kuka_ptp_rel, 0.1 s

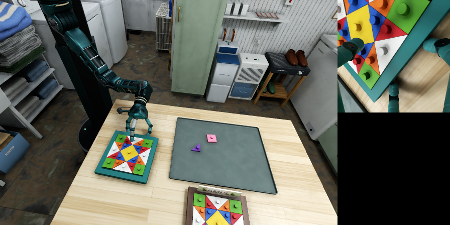R joints -39 32 74 -71 -78 -110, 601 194 35, 48 -32 -82, -69 45 -58, 99, tips 0 -58 153, 50 29 152, -50 29 152. Torso joints 603. Base. Camera 1114 133 732, -62 29 -73, 38 92 4

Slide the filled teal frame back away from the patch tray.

PTP_REL {A1 1.57, A2 0.76, A3 -1.41, A4 0.36, A5 1.66, A6 0.10}
GRIP(84.1)
